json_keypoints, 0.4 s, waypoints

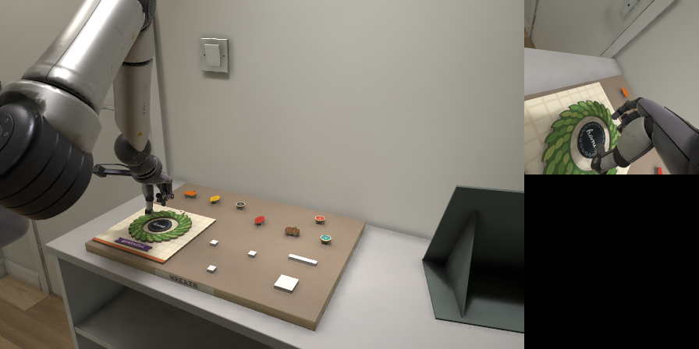R 456 25 69, -5 -4 -100, 96 26 -6, 31, tips 13 10 95, 12 71 98, 5 37 62, -8 34 55. Base. Camera -170 -552 495, 83 40 -38, 44 -90 0
{"arm": {"points": [461.6, 30.1, 188.7, 431.1, 18.3, 70.4, 480.5, 31.4, 67.5], "thumb": [12.8, 9.7, 95.2], "index": [12.5, 70.5, 98.2], "middle": [5.4, 36.5, 62.1], "ring": [-8.2, 33.8, 55.1]}, "base": [0.0, 0.0, 0.000]}

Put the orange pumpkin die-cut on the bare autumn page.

{"arm": {"points": [497.8, 41.0, 185.9, 483.9, 20.7, 66.6, 518.8, 44.6, 66.0], "thumb": [13.1, 10.4, 90.6], "index": [12.9, 68.4, 91.3], "middle": [4.8, 36.4, 62.7], "ring": [-8.7, 33.8, 55.7]}, "base": [-0.1, 0.0, 0.000]}
